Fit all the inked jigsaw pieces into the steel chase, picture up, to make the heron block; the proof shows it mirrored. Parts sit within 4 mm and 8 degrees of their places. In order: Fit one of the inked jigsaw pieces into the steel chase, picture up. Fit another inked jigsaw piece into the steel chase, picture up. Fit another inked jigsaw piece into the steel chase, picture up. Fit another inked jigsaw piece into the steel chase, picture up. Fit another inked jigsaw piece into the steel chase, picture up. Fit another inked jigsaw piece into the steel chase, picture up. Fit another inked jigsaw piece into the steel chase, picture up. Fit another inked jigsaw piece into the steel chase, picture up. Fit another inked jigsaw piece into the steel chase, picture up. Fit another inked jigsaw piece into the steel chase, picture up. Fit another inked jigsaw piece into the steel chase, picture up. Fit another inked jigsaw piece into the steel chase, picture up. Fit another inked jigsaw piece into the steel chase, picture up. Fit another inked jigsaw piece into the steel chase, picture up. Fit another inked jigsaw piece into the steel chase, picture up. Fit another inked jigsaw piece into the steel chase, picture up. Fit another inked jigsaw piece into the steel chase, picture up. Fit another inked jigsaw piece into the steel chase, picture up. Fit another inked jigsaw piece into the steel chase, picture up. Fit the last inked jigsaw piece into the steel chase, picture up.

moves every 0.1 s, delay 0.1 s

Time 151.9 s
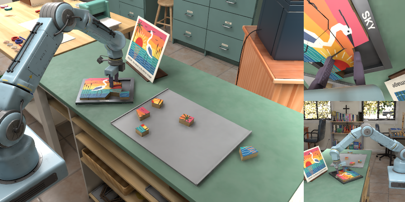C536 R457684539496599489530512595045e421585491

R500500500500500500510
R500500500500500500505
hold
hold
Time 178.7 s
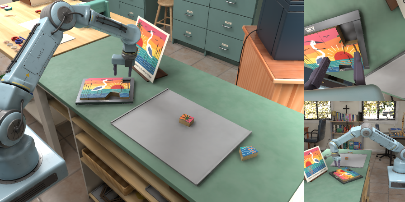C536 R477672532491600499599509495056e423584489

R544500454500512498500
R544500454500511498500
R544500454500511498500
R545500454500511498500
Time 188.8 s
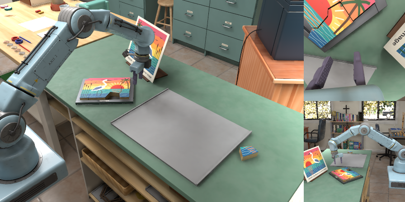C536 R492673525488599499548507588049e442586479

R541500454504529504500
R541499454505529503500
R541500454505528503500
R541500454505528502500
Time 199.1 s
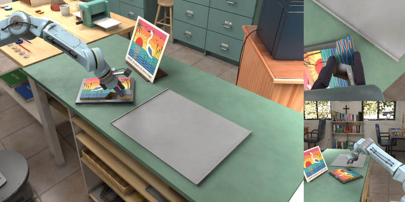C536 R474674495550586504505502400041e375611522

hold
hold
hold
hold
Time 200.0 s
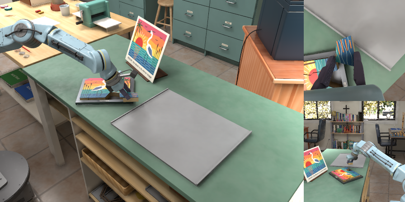C536 R480674490551586502505500400041e381612516

B498447501
B498445501
B499449500
B499457500
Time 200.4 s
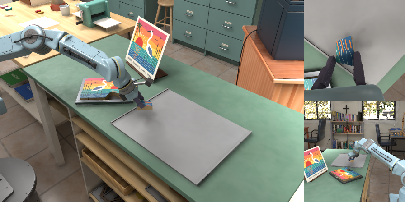C536 R497674474551586502505500400041e398613500

B499469501
B499483501
hold
hold
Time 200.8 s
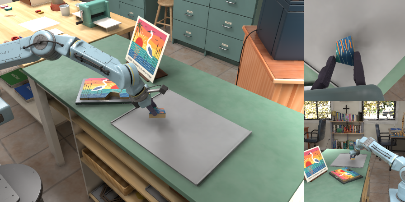C536 R506674466551586502505500400041e405613493

hold
hold
hold
hold
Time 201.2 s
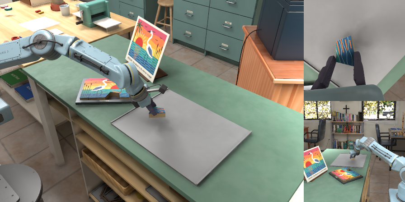C536 R505674466551586502505500400041e404612494

R500501500
R500504500
R500506500
R500506500
R500505500
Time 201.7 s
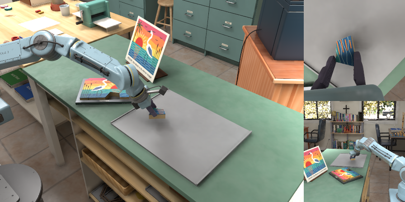C536 R505676466551586502505500400041e405613494

R500505499
R500506499
R500506500
R500505500
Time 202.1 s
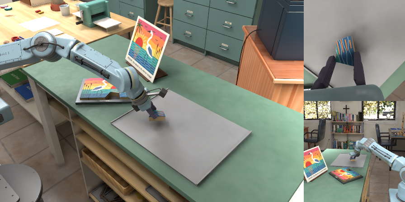C536 R505678466551586502505500400041e405615493

R500505500
R500506500
R500506500
R500505499
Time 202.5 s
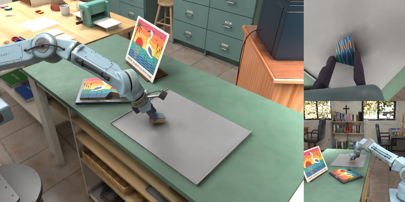C536 R505681466551586502505500400041e405616493

R500505499
R500505500
R500504501
R500503500
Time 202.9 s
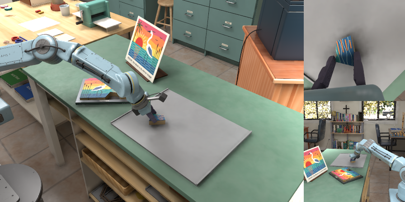C536 R505683466551586502505500400041e406617493

R500502500
hold
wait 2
R500500500500500500510
R500501500500500500509
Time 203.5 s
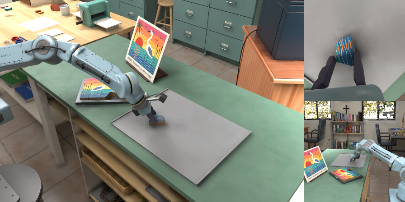C536 R505683466551586502505500400041e406617493

hold
hold
hold
R500499500
R500497499
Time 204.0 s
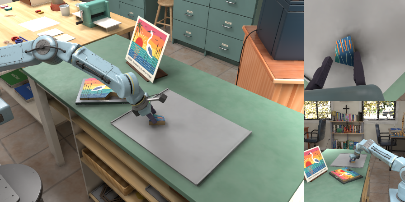C536 R505684466551586502505500400050e406617493

R500492498
R500487498
R497487502500500502500
R493491506500500505500
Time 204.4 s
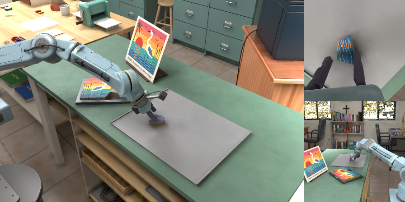C536 R504679466549587502505500400050e405615493

R483495517500500512500
R469498529499500521500
R461500537498500527500
R459501539499500529500
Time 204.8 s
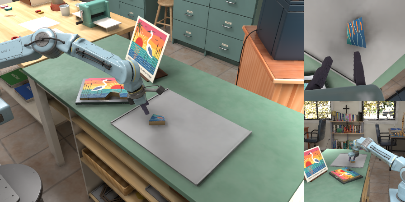C536 R493678477524597501506500400050e404613501

R467501531499500524500
R480501519499501515500
R490501509500501507500
R497501503500500503500
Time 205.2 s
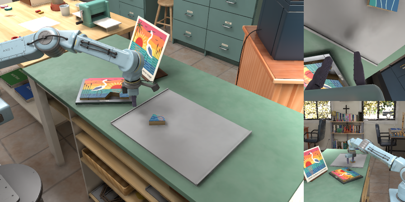C536 R483678486500600500505500400050e404615505

hold
hold
hold
B500496500
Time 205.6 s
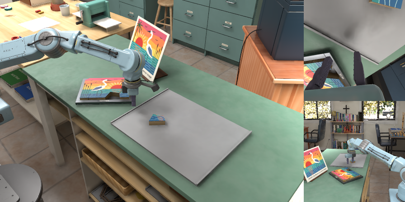C536 R483678486499600500505500400050e404616505

B500484500
R500500499 B499468500
B498456500
B498450500
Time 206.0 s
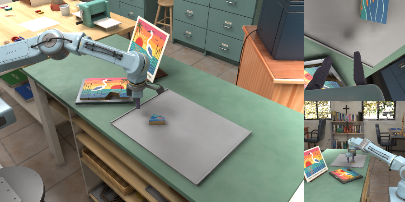C536 R493678476499600500505500400050e413615497

B499452500
B499461500
B499476500
B500491500
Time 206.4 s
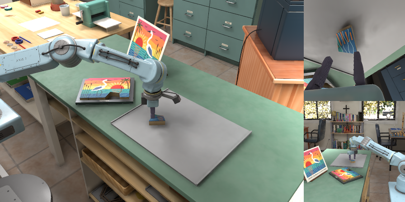C536 R504678465499600500505500400050e425615484

hold
hold
hold
hold
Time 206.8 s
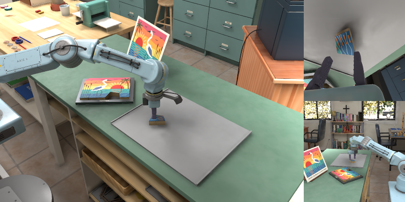C536 R504678466499600500505500400050e425615485

R500501500
R501505499
R501510499
R501511499
R500509500
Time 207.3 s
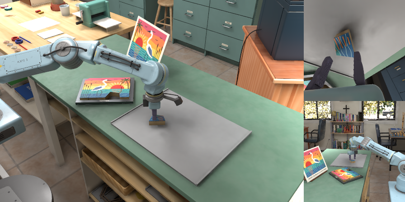C536 R504681465499600500505500400050e426617484

R500507500
R500505501
R500503501
R500501501
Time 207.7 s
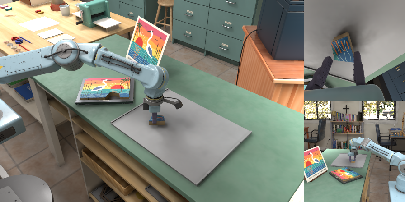C536 R504683465499600500505500400050e426618484

hold
R500500501500500500487
hold
hold
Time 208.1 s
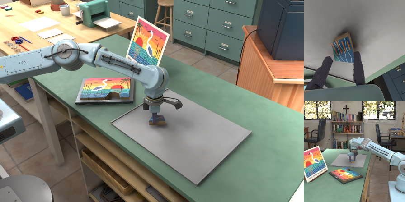C536 R504684466499600500505500400044e426618485

hold
hold
R500500500500500500491
hold
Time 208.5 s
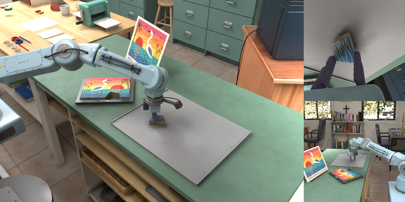C536 R504684466499600500505500400041e426618485

hold
R500499499
R500495499
R500489500
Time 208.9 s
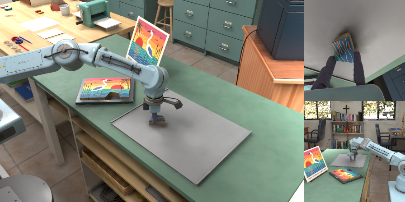C536 R504682466499600500505500400041e426618484

R500483501
R498479501
R487481504503501500500
R475485510506501500500
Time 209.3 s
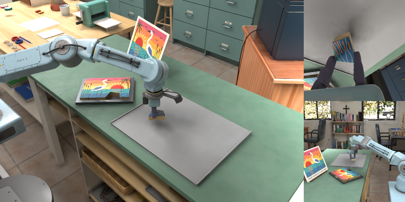C536 R500674467500600503504503400041e424611486

R469494513507501501500
R470502513507501501500
R481504508
R493501503
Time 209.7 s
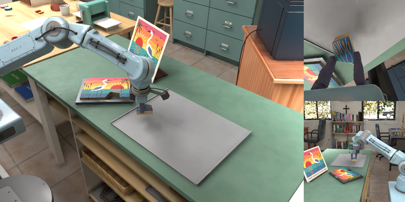C536 R490674471499599510503510401041e418599494

hold
hold
B500501500
R500500500 B500507500
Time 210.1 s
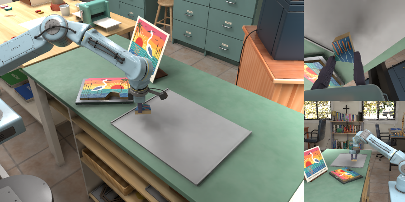C536 R490674471499599510503510401041e418599494

B501519500
B501533500
B501544501
B502552501
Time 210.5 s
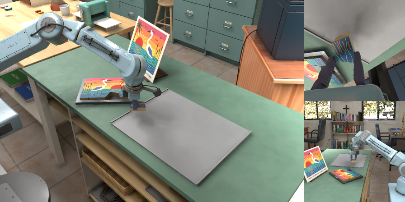C536 R481674480499599510503510401041e408599503

B502557500
B502557500
B502552501
B501545501
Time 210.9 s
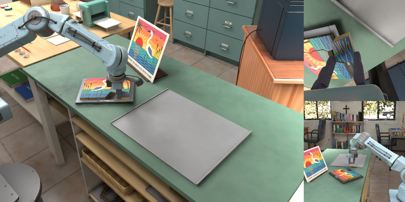C536 R463674498499599510504510401041e391599520

B501536500
B501522500
B500508500
R500500498501500500500
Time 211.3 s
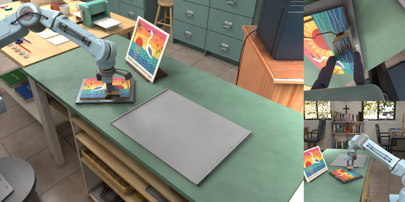C536 R455674506499599510504510401041e383599528

hold
R500500501
hold
hold
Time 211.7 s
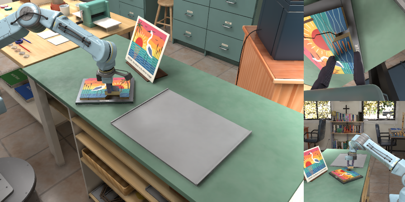C536 R455674505499599511504511401041e383598528

hold
R499506501
R498512501
R498515501
R499513501
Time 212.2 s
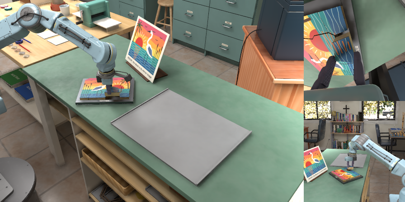C536 R455677506499599511504511401041e383600528

R500508504
R501503507
R501503505
R500505502
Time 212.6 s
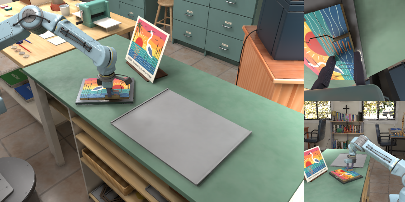C536 R455681508499599511504511401041e384602530

R500507500
R500507500
R500505499
R500503499
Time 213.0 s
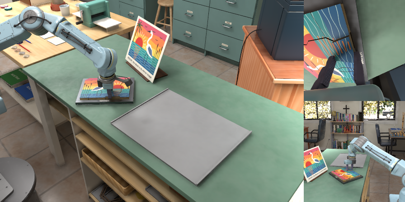C536 R455684508499599511504511401041e384603530

hold
hold
hold
R500500500500500500510
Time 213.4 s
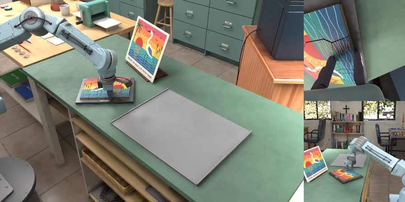C536 R455684508499599511504511401041e384603530

R500500500500500500505
hold
hold
hold
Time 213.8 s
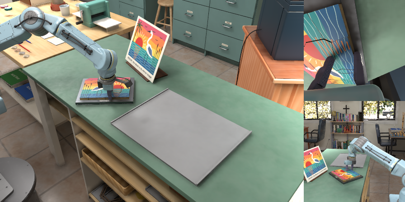C536 R455684508499599511504511401046e384603530

hold
R500499500
R500497499
R500493499
R500489499
R500485500
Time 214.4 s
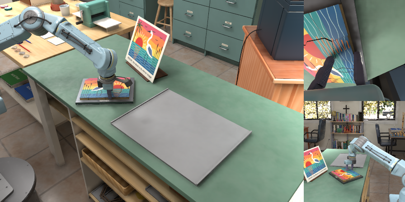C536 R455682507499599511504511401046e384602529

R500484500
R500478500500500500526
R500468501
R501462502499500500500
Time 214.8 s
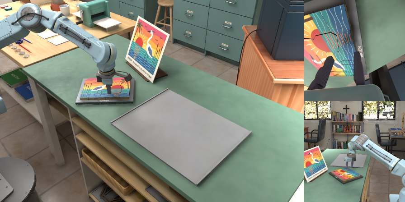C536 R455671508499599511504511401054e382597529

R503463503498500500500
R504466505497500500500
R505469506496500500500
R506473507496500500500
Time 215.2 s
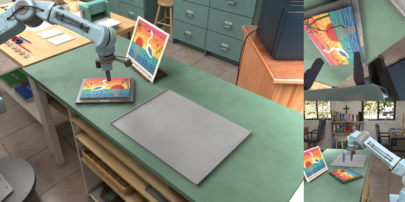C536 R457655510499600507504507400072e379592529

R507477507496500500500
R506483506497500500500
R505491505497500500500
R504496503
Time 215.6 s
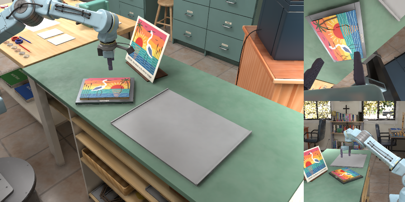C536 R459648512499600502504502400072e380593529

R502499503499500500500
R501500501499500499500
hold
hold
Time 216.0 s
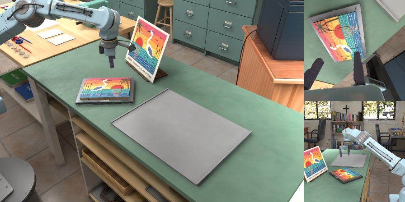C536 R460648513500600500504500400072e380593529

hold
hold
hold
hold
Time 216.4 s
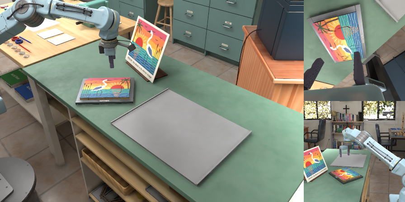C536 R460647513500600500504500400072e380593529

hold
hold
hold
hold
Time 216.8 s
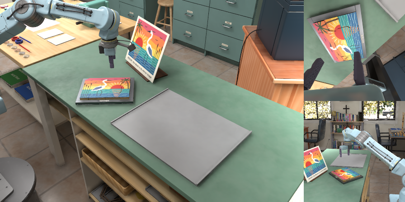C536 R460647513500600500504500400072e380593529

done
